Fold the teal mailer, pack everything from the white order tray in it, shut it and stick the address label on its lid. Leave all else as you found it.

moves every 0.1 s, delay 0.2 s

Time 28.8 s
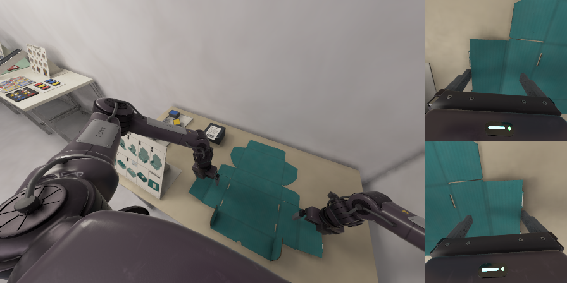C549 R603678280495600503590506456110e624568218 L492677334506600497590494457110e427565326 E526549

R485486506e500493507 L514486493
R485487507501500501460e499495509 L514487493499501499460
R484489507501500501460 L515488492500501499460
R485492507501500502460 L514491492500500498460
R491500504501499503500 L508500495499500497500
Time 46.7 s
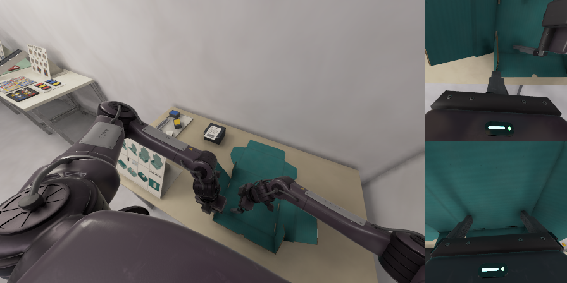C549 R530686311462591518456500410110e601593247 L502664294513599493589485457000e430568328 E526549

L510510524
L508512520
L506511515
L503508508
L497499495
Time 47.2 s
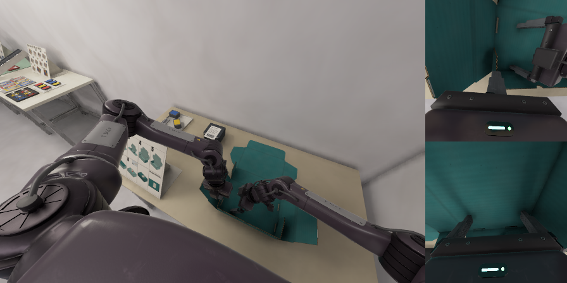C549 R529686311462591518456500410110e601593246 L508666307513599493589485457000e433568328 E526549

L491491483
L486488472
L482489465e493497498
L482492464
L485493470
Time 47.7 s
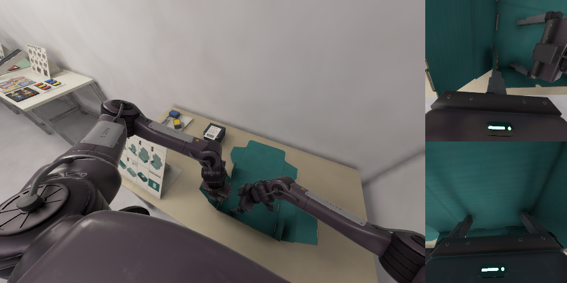C549 R529686310462591518456500410110e601593246 L506664303513599494589485457000e431567328 E526549

L494486488
L505479510
L515485530
L520494542
L523499546
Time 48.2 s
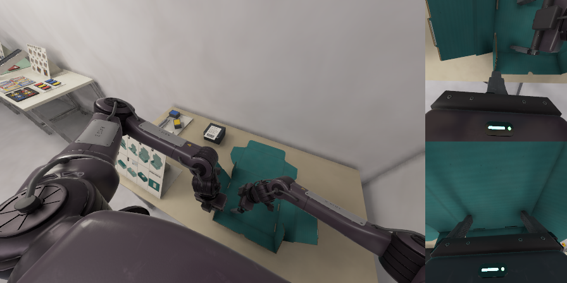C549 R530686311462591518456500410110e601593246 L502657293514599494589485457000e429565328 E526549

L523501547e518493505
L523501546
L523501546
L522502546
L523501546501500500500
